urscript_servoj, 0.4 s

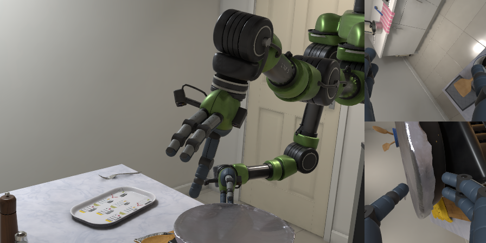R joints -31 4 89 114 -62 80, 423 224 142, -3 95 -30, 1 -30 -95, 46, tips 0 -32 146, 12 31 147, -12 31 147. L joints 57 92 23 9 -109 14, 536 896 498, 39 60 -70, -17 -70 -70, 126, tips 0 75 145, 12 -74 147, -12 -74 147. Torso joints 696. Camera 521 1624 776, 4 -96 -26, -100 -5 4
servoj([-0.5393, 0.0677, 1.5461, 1.9904, -1.0903, 1.4044]) # right
rq_move(163) # right
set_thumb([0.000, -0.032, 0.146]) # right
set_index([0.012, 0.031, 0.147]) # right
set_middle([-0.012, 0.031, 0.147]) # right
servoj([0.9979, 1.6112, 0.4089, 0.1621, -1.8974, 0.2409]) # left
rq_move(0) # left
set_thumb([0.000, 0.075, 0.145]) # left
set_index([0.012, -0.074, 0.147]) # left
set_middle([-0.012, -0.074, 0.147]) # left
set_torso([0.696])

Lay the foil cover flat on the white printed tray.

servoj([-0.5696, 0.0882, 1.5145, 2.0457, -1.0764, 1.3583]) # right
set_thumb([0.000, -0.032, 0.145]) # right
servoj([0.9976, 1.6083, 0.4155, 0.1622, -1.9010, 0.2417]) # left
